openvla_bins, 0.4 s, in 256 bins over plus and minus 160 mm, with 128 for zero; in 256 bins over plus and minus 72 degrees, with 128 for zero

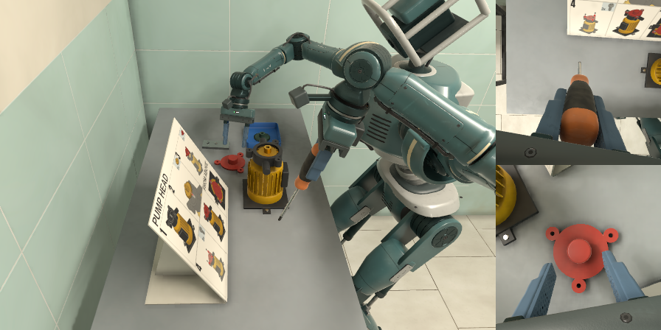R -46 -78 1332, -12 97 20, -97 -16 18, 56. L 122 5 715, -29 75 60, 13 -59 80, 29. Base. Camera 808, 3 -80 -59

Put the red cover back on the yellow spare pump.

123 156 134 128 128 128 129 128 128 128 128 128 128 0 128 128 128
